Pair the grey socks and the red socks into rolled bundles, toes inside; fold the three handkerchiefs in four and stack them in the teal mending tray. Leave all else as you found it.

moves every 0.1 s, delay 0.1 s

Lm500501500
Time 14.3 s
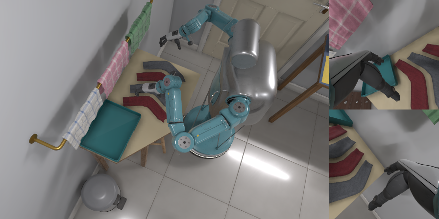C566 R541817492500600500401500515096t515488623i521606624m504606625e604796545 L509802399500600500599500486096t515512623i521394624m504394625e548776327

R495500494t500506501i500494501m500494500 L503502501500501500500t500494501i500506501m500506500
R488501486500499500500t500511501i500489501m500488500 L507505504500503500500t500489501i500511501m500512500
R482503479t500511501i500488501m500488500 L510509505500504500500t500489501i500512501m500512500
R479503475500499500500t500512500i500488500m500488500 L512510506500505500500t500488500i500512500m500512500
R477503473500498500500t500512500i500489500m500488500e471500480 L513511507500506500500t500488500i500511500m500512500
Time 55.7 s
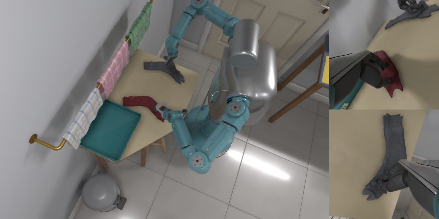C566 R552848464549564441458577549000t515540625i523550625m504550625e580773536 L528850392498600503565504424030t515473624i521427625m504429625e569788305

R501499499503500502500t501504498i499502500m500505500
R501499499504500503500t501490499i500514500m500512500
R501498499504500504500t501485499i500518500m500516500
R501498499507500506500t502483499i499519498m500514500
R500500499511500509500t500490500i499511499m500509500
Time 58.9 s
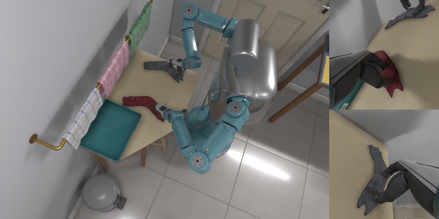C566 R552843465500600500435500576068t515506624i521588626m504589625e561765510 L528850392498600503565504424030t515473624i521427625m504429625e569788305

R508503491505500504500e492499472
R507505492505500504500e494503472
R507507493504500503500e495505478
R506509494503500503500
R504510495503500502500
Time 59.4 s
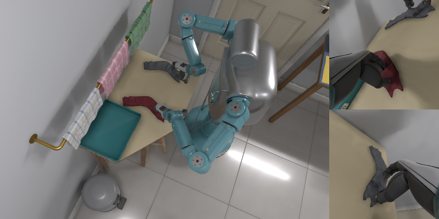C566 R555845461493599509436489576068t515506624i521588626m504589625e557765496 L528850392498600503565504424030t515473624i521427625m504429625e569788305

R503510496502500502500
R502509497501500501500
R502509499
hold
R500502500
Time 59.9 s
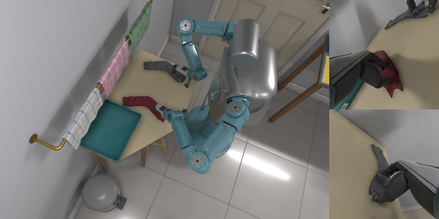C566 R557850459490599512436485575068t515506624i521588626m504589625e556770491 L528850392498600503565504424030t515473624i521427625m504429625e569788305

hold
Rt500499500
hold
R500502501498500498500t500506500i500496500m500495500
R499503502494500495500
R498502503494500494500i500496500m500495500
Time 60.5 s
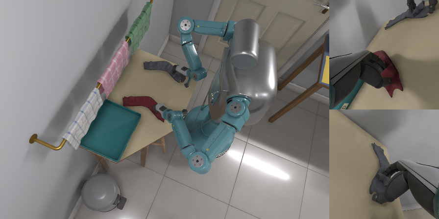C566 R557850459492599509436488576064t515507624i521586626m504587625e556770492 L528850392498600503565504424030t515473624i521427625m504429625e569788305

R497501503t500506500i500495500m500495500
R498500502t500505500m500495500
R498500502t500504500i500495500m500495500
R498500502t500504500i500495500m500495500
R497500502500500501500t500504500i500495500m500495500
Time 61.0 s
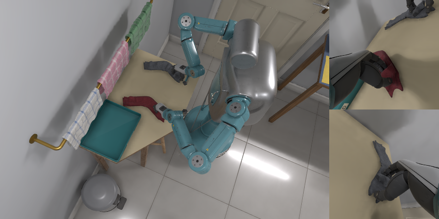C566 R556851460496600505435494576050t515515624i521580626m504579625e557769497 L528850392498600503565504424030t515473624i521427625m504429625e569788305

R498500502501500501500i500495500m500495500
R498500502t500504500i500495500m500495500
R498500502501500501500i500494500m500495500
R498500503t500504500i500494500m500495500
R498500503501500501500t500504500i500494500m500495500
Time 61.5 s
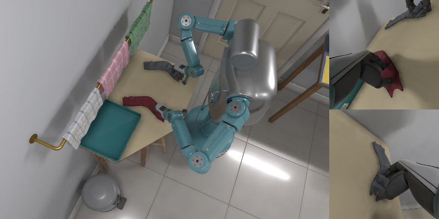C566 R554851461495600506436492576037t515520624i521572626m504572625e557768498 L528850392498600503565504424030t515473624i521427625m504429625e569788305

R498500502t500504500i500494500m500495500
R498500502501500501500t500504500i500494500m500495500
R498500502502500501500t500504500i500494500m500495500
R498500502502500502500t500504500i500494500m500495500
R498500502502500502500t500504500i500494500m500495500
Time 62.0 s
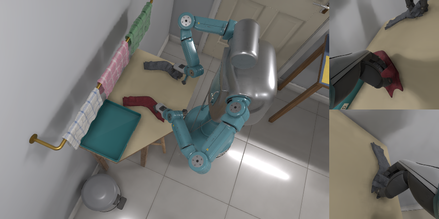C566 R553851463493599508436489576024t516525624i521563626m504564625e557768498 L528850392498600503565504424030t515473624i521427625m504429625e569788305

R498500502502500502500t500504500i500493499m500495500
R498500502503500502500t500505500i500493499m500495500
R498501502503500503500t500505500i500494500m500495500
R499501502504500504500t499505500i500495500m500495500
R499500501504500504500t500505500i500495500m500495500
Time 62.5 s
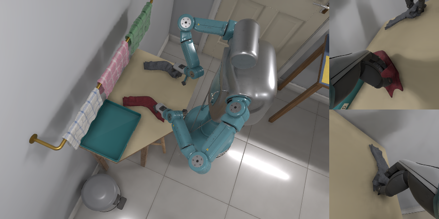C566 R552851464489599513436483575010t516531625i521554626m504557625e557769496 L528850392498600503565504424030t515473624i521427625m504429625e569788305

R499501501t500505500i500494499m500495500
Rt500506500i500494499m500495500
R500501501501500500500t500507500m500494500
Rm500494500
Rt500509497i499494498m500497498
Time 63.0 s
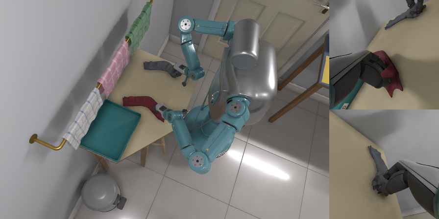C566 R552850464486598516437478574002t515533626i522550626m504550626e556769493 L528850392498600503565504424030t515473624i521427625m504429625e569788305

Rt501516495i498490496m501495497
Rt501519493i498488495m501494496
Rt501519494
hold
R500501500499500499500
R501499499497500497500
R502497498494500494500
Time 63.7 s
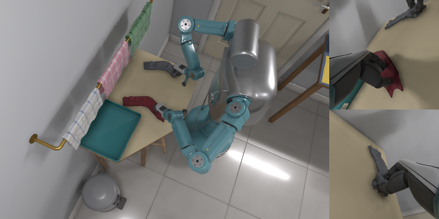C566 R552850464487598516437480575000t515535625i521550625m504549626e556769493 L528850392498600503565504424030t515473624i521427625m504429625e569788305

R503496497492500493500
R503496497492500493500
R502495497492500493500
R502496497492500493500
R502496498492500493500
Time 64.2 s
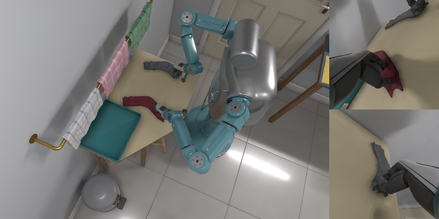C566 R554848462499600502435498576000t515535625i521550625m504549626e558766501 L528850392498600503565504424030t515473624i521427625m504429625e569788305

R501497499492500493500
R499497500491500492500
R498498502490500491500
R497498503489500491500
R497499504489500491500
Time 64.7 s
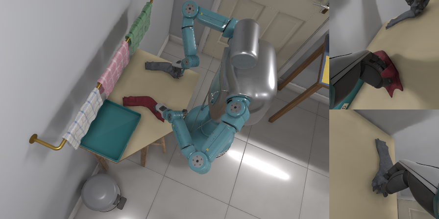C566 R554847462513598485437520575000t515535625i521549625m504549625e562763513 L528850392498600503565504424030t515473624i521427625m504429625e569788305

R497499504489500490500
R496498504489500490500
R496498504489500491500
R497499504490500491500
R497500504490500490500
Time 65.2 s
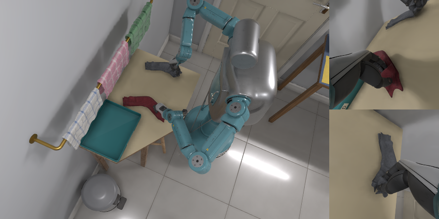C566 R553846463528590466442544568000t515535625i521549625m504549625e570763526 L528850392498600503565504424030t515473624i521427625m504429625e569788305

R496501504489500490500
R495502505489500491500
R495502506489500491500
R495503506489500491500
R495504506488500490500
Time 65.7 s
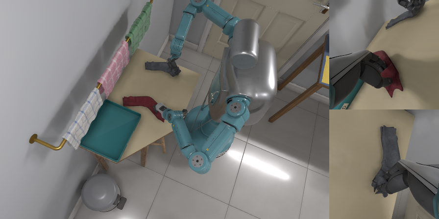C566 R551846465543575450451566557000t515535625i521549625m504548625e576766534 L528850392498600503565504424030t515473624i521427625m504429625e569788305

R495505506489500490500
R495505506489500490500
R495505505489500490500
R495506506489500490500
R495506506489500491500
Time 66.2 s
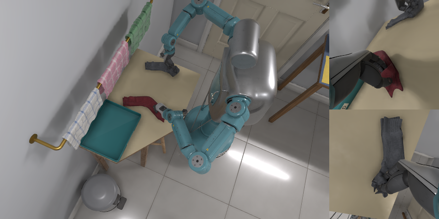C566 R549848467554554436465584541000t515534625i521549625m505548625e580772537 L528850392498600503565504424030t515473624i521427625m504429625e569788305

R495505505490500491500
R497503503493500494500
hold
hold
hold
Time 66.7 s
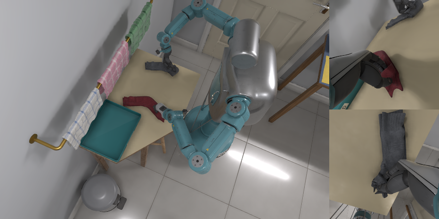C566 R548848469559540430474592530000t515534626i521549625m505547625e580777536 L528850392497600503565504424030t515473624i521427625m504429625e569788305

R501498500503500502500t501515495i499493497m500501499
R501495499505500504500t501499499i501511502m499516502
R501493499506500505500t500480500i500527502m499534503
R501493499506500505500t500473499i500534500m500534500e499486501
R501495500506500505500t500475499i499527499m500528498
